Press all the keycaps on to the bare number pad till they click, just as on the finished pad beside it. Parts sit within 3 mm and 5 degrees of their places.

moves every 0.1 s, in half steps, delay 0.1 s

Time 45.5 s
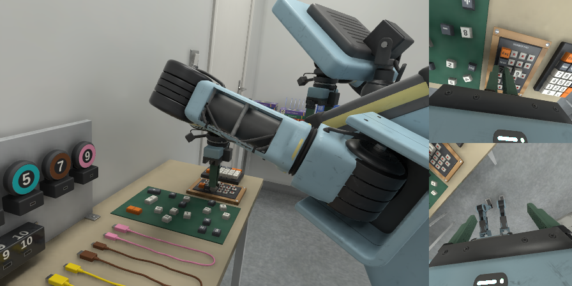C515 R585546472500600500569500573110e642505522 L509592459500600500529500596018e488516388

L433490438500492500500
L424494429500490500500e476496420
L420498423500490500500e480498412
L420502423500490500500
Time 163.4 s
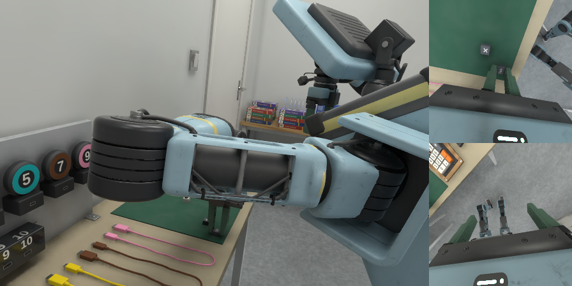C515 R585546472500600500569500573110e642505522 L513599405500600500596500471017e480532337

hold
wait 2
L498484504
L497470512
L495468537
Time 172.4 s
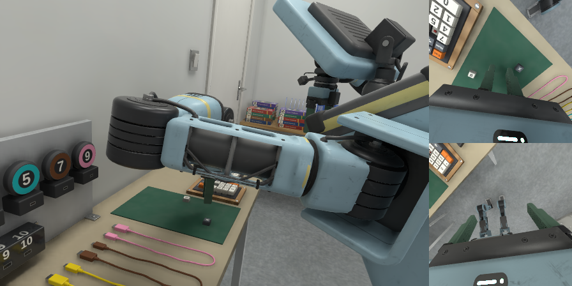C515 R585546472500600500569500573110e642505522 L506591426499600501504501400025e478529357

L503518449498544499500
L502516470498526499500
hold
L501504498
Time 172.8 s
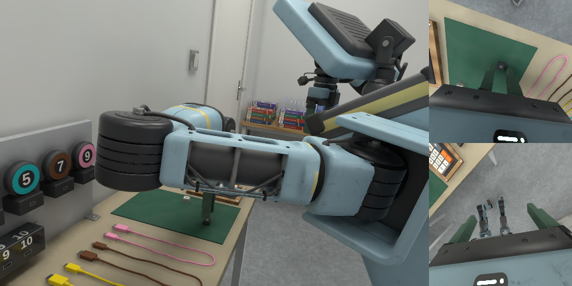C515 R585546472500600500569500573110e642505522 L507594416500600500475500403025e479532346

hold
L500500500500500500500
L500502500
L500512500
L500522500
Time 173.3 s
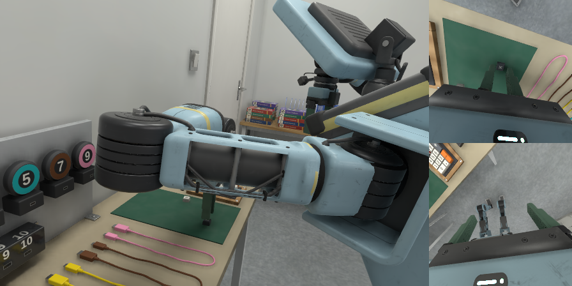C515 R585546472500600500569500573110e642505522 L507595416500600500475500403025e478532345

L500520500
L500514500
hold
L500502500
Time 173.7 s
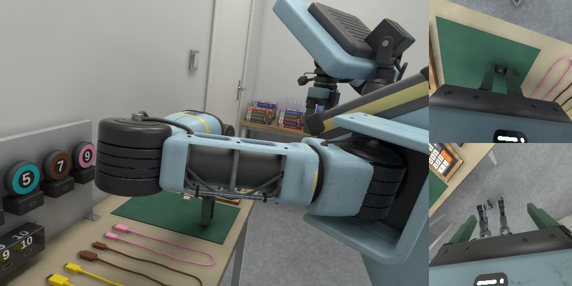C515 R585546472500600500569500573110e642505522 L507599416500600500475500403025e478534346

L499500502500500500475
hold
L500500500
hold
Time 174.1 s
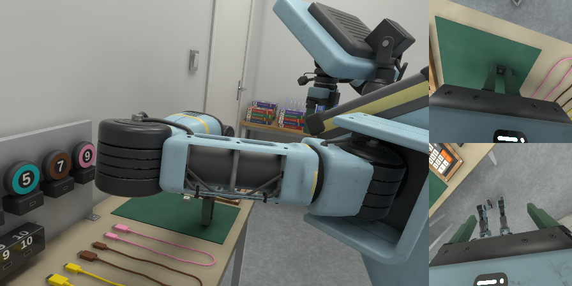C515 R585546472500600500569500573110e642505522 L507599416500600500475500403017e478535346

hold
hold
L499484502500498500500
L499470506500490500500e501478507
L500464520500468500500
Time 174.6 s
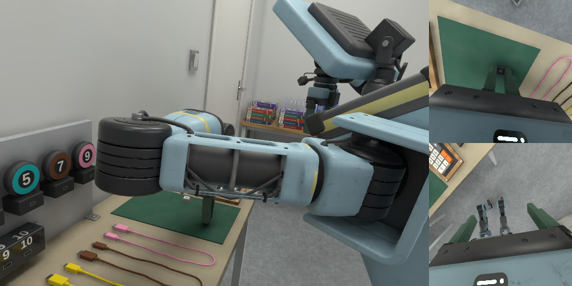C515 R585546472500600500569499573110e642505522 L507597417500600500477500403017e478534346

L503464534500444500500
L502472551500418500500
L501484562500400500500e500484564
L503494567500392500500e504486565
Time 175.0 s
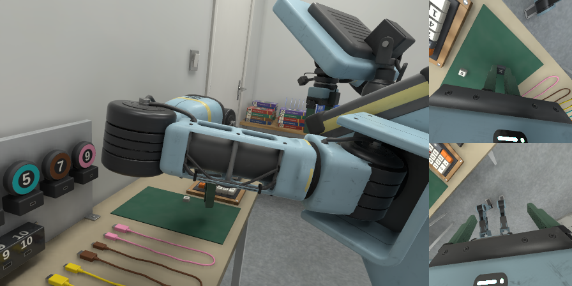C515 R585546472500600501569499573110e642505522 L507590425500600500525500403017e478530353

L503498567500390500500e506490566
L504500565502390501500e509494563
L503500567502388501500e511494564
L503500567500390500500e515494561
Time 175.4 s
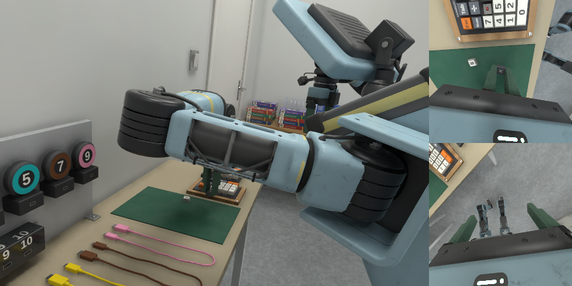C515 R585546472500600501569499573110e641505522 L508590440500600500588500453017e480527367

L503500567500390500500e515494559
L503502567502390501500e519496561
L501500566502390501500e521496557
L501500566500390500500e524496559
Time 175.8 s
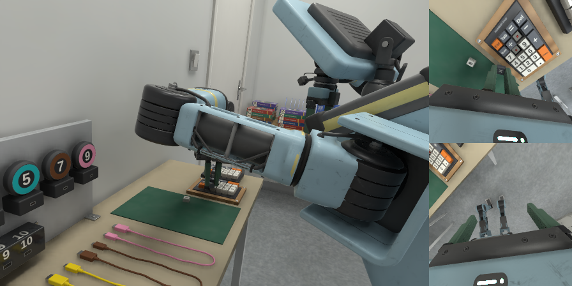C515 R585546472500600501569499573110e642505522 L508590455500600500594500533017e483526381

L503502563500394500500e527496558
L504504556499406502500
L502506545501426503500
L500508529502450501500
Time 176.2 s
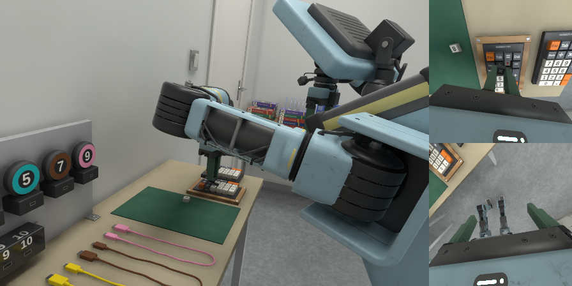C515 R585546472500600500569499573110e641505522 L509590468500600499547501588017e489525393

L500506515500472500500
L499504506500488500500
hold
hold
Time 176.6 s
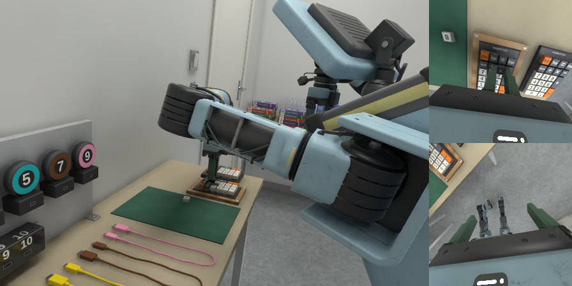C515 R585546472500600500569499573110e642505522 L509591471500600500530500595017e491526397

hold
L502504501
L502510501
L500510500
L500506500
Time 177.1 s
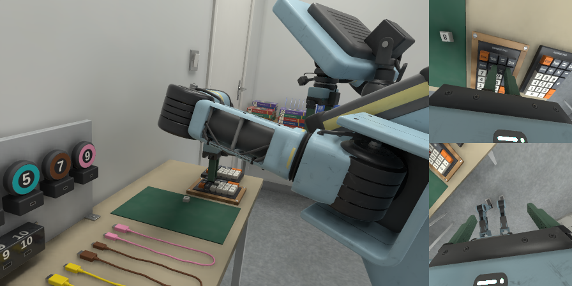C515 R585546472500600500569500573110e642505522 L509593471500600500530500595017e491527397

hold
L501502498
hold
hold
L500500500500500500510
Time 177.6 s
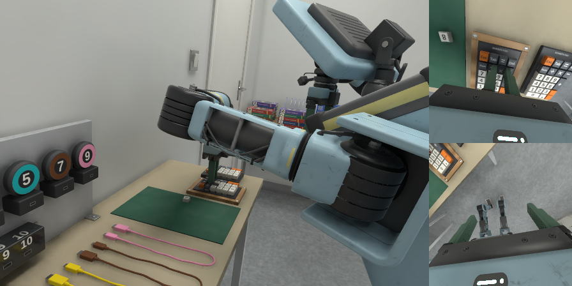C515 R585546472500600500569500573110e642505522 L509593471500600500530500595017e491527397

L500500500500500500507
hold
L500496500
L499494502
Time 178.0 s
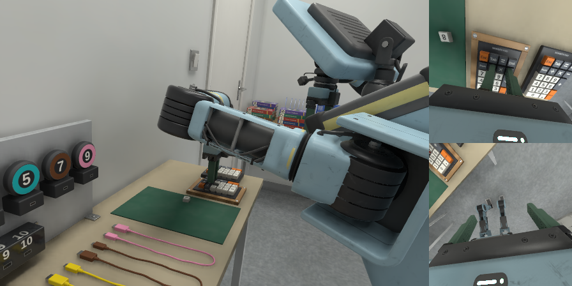C515 R585546472500600500569500573110e642505522 L509593471500600500530500595024e491527397

L497494501
L500498500
hold
hold
L500500500500500500476
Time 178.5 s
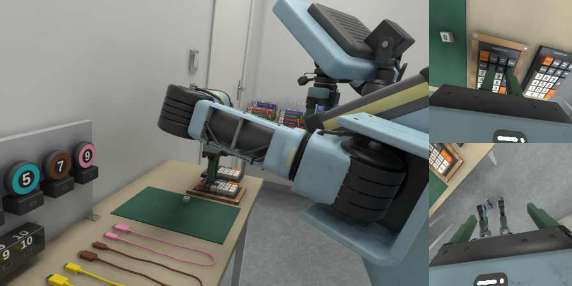C515 R585546472500600500569500573110e642505522 L509592471500600500530500595024e491527397

hold
hold
hold
L500502500
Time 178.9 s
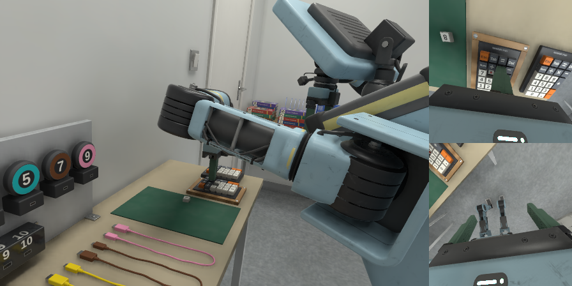C515 R585546472500600500569500573110e642505522 L509592471500600500530500595000e491527397

L500510500
L500520500
L500526500
L500534500
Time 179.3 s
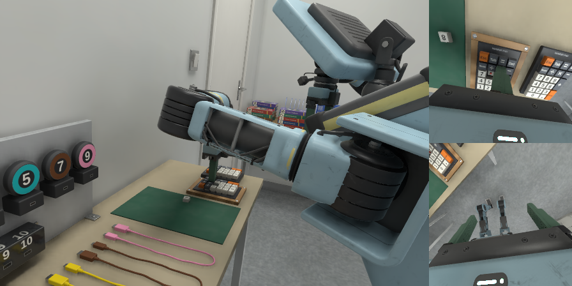C515 R585546472500600501569499573110e642505522 L509593471499600500530500595000e491527397

L500536500
L500534500
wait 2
L500512500
L497494497499500497525
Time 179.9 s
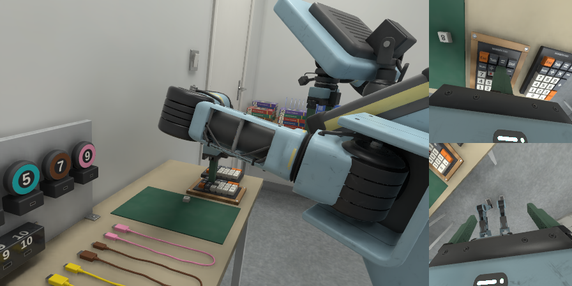C515 R586546471500600501569499573110e641505522 L509594471499600501530500595000e491528397

L487484481501496498500
L472480459500492500500
L454488432500490500500
L438496413500486500500e463490410
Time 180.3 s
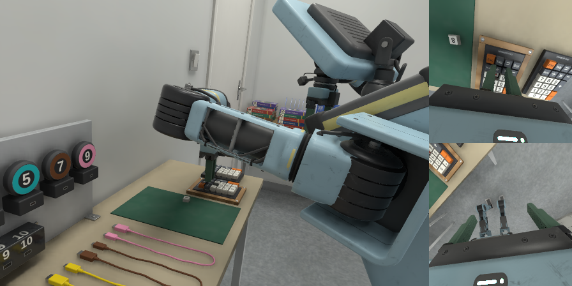C515 R585546472500600500569500573110e642505522 L506591466500600500527500596025e488526392

L439506414500486500500e468494409
L451516428500488500500e477504424
L467518451500492500500
L482516472
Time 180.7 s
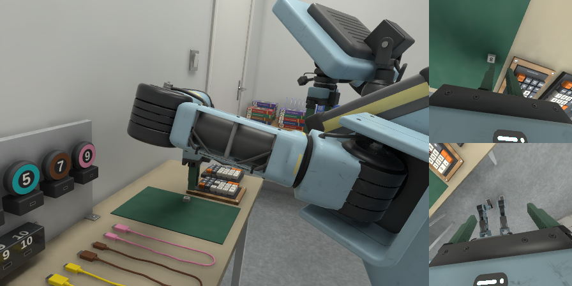C515 R585546472500600500569500573110e642505522 L494592449500600501518500598025e481526374

L492510488498498499500
hold
hold
hold
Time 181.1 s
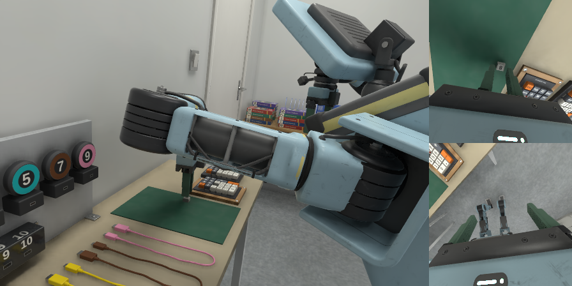C515 R585546472500600500569500573110e642505522 L491595445500600500516500599025e480527370

L500512500
L500522500
L500522500
L499514502
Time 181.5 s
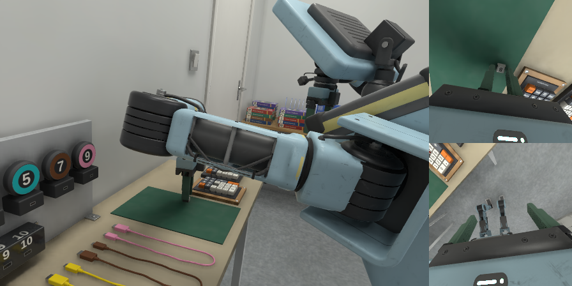C515 R585546472500600500569500573110e642505522 L491598445500600500516500599025e480528370

hold
L500502500
L500500500500500500475
hold
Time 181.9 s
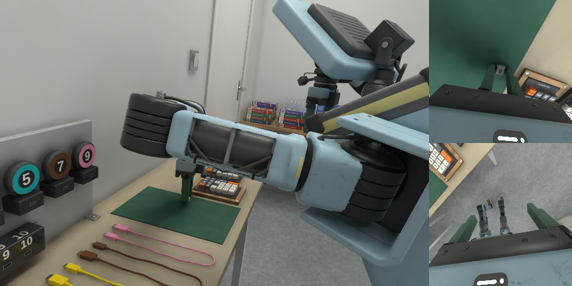C515 R585546472500600500569500573110e642505522 L491599445500600500516500599025e480529371

hold
hold
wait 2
L502486501500502500500
L502470501500510500500
